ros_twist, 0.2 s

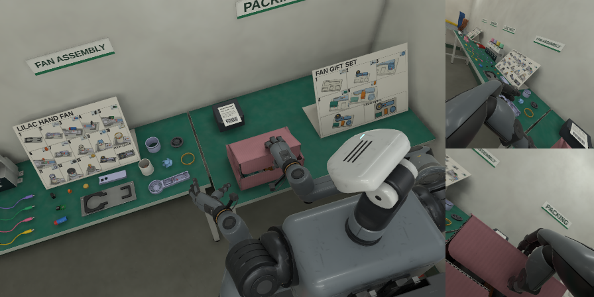R 547 -3 905, 55 2 -83, 83 3 55, 50, tips 16 14 124, 27 80 125, 6 80 125, -15 78 121. L 465 253 953, 83 -34 -44, -39 -92 -1, 96, tips 17 13 122, 29 -106 123, 6 -107 125, -18 -107 121. Base. Camera -144 267 2004, 58 -7 -81, -26 -96 -10

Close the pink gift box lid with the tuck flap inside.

right_twist: {linear: {x: -0.020, y: -0.003, z: -0.028}, angular: {x: 0.03, y: 0.07, z: 0.01}}
right_gripper: {position: 0.053}
right_thumb: {thumb_x: -0.001, thumb_y: -0.017, thumb_z: 0.000}
right_index: {index_x: 0.000, index_y: 0.007, index_z: 0.000}
right_middle: {middle_x: 0.000, middle_y: 0.012, middle_z: -0.004}
right_ring: {ring_x: 0.001, ring_y: 0.012, ring_z: 0.000}
left_twist: {linear: {x: 0.000, y: 0.000, z: 0.000}, angular: {x: 0.00, y: 0.00, z: 0.00}}
left_gripper: {position: 0.096}
left_thumb: {thumb_x: 0.000, thumb_y: 0.000, thumb_z: 0.000}
left_index: {index_x: 0.000, index_y: 0.000, index_z: 0.000}
left_middle: {middle_x: 0.000, middle_y: 0.000, middle_z: 0.000}
left_ring: {ring_x: 0.000, ring_y: 0.000, ring_z: 0.000}
cmd_vel: {linear: {x: 0.000, y: 0.000}, angular: {z: 0.00}}
